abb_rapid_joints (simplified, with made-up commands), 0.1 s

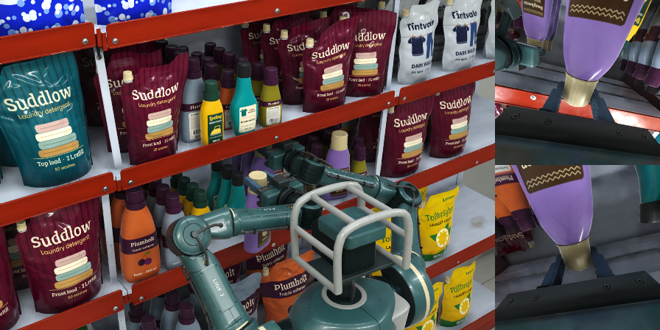R joints 109 45 -76 108 31 -69 68, 591 -176 1258, 100 3 1, -3 100 1, 46. L joints 142 13 -84 116 55 -102 97, 396 -16 1280, 100 1 -1, -1 100 -1, 46. Torso joints 283. Base. Camera -830 854 2121, 73 -50 -47, -56 -83 0
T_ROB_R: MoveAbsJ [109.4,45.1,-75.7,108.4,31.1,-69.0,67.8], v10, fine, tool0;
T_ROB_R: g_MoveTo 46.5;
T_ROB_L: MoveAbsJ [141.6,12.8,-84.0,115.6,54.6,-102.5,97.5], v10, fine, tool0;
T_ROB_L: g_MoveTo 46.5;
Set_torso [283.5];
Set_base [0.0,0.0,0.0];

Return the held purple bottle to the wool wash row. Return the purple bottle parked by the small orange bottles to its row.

T_ROB_R: MoveAbsJ [108.5,45.4,-75.9,109.2,29.9,-69.0,68.6], v40, fine, tool0;
T_ROB_R: g_MoveTo 36.7;
T_ROB_L: MoveAbsJ [141.7,12.8,-83.9,115.7,54.5,-102.6,97.5], v30, fine, tool0;
T_ROB_L: g_MoveTo 36.5;
